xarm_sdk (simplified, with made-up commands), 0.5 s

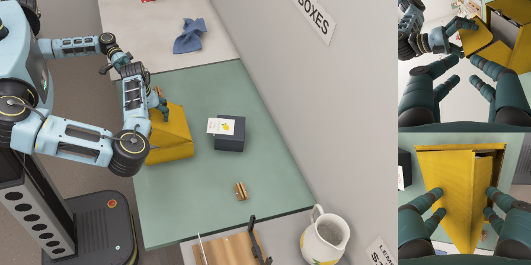R 410 -10 163, 19 0 -98, -98 3 -19, 61, tips 18 -39 131, 19 39 132, -19 39 132, -19 -39 131. L 368 158 207, 30 -95 -10, 24 17 -96, 15, tips 19 15 131, 19 -16 131, -19 -15 131, -19 16 131. Base. Camera 349 -856 1107, 16 61 -78, 97 -26 0
right.set_servo_cartesian([410.0, -9.7, 162.5, -169.2, 0.4, -91.6])
right.set_gripper_position(467)
right.move_thumb(18.3, -38.9, 130.9)
right.move_index(18.6, 38.6, 131.8)
right.move_middle(-18.6, 38.7, 131.6)
right.move_ring(-18.6, -39.0, 131.0)
left.set_servo_cartesian([368.2, 158.1, 207.5, -95.8, 16.2, -164.0])
left.set_gripper_position(114)
left.move_thumb(18.7, 15.2, 130.5)
left.move_index(18.6, -16.0, 130.6)
left.move_middle(-18.6, -15.3, 130.7)
left.move_ring(-18.6, 15.6, 130.7)
base.move(0.0, 0.0, 0.0)

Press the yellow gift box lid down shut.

right.set_servo_cartesian([403.6, -9.5, 154.8, -164.8, 0.2, -91.5])
right.set_gripper_position(351)
right.move_thumb(19.3, -37.7, 130.9)
right.move_index(18.6, 35.6, 130.8)
right.move_middle(-18.6, 36.6, 130.6)
right.move_ring(-18.6, -37.3, 131.0)
left.set_servo_cartesian([368.6, 158.4, 207.3, -95.8, 16.2, -164.0])
left.set_gripper_position(115)
left.move_thumb(18.8, 15.3, 130.5)
left.move_index(18.6, -16.7, 130.7)
left.move_middle(-18.6, -15.2, 130.7)
left.move_ring(-18.6, 15.7, 130.7)
base.move(0.1, 0.0, 0.0)
